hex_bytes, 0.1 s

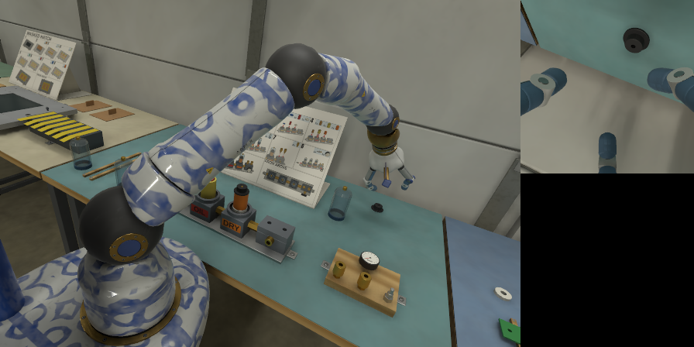R 434 381 737, 49 80 34, -67 9 74, 77, tips 0 -46 147, 40 23 147, -40 23 147. Base. Camera 510, 6 48 87, 99 -13 0

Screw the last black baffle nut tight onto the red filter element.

7F57F78827FE7FE7F574F800800800800800800800800800800800800
